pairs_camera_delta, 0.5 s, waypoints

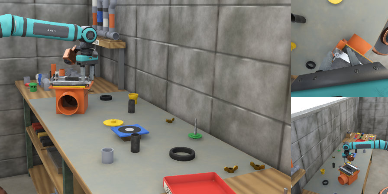R -302 -99 1861, -2 97 24, -65 17 -74, 46. Camera 547, 2 -97 -24

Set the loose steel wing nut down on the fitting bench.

position x=-10 y=-2 z=+8 rotation rx=+0.2 ry=-0.5 rz=-0.1 grip=+1
